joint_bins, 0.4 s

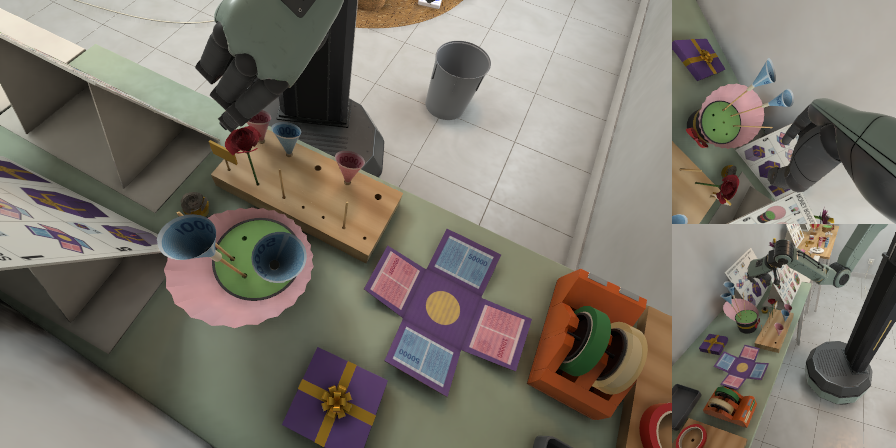R joints -21 23 101 -47 -99 9, 643 43 1062, -11 -53 -84, 96 -27 5, 29, tips 19 22 149, 19 89 150, 8 52 90, -13 49 80. Torso joints 749. Camera 944 165 1369, -46 -2 -89, -11 99 4

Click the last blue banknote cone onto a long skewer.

109 95 134 126 134 155 65 128 128 128 128 128 128 128 128 128 128 128 128 128
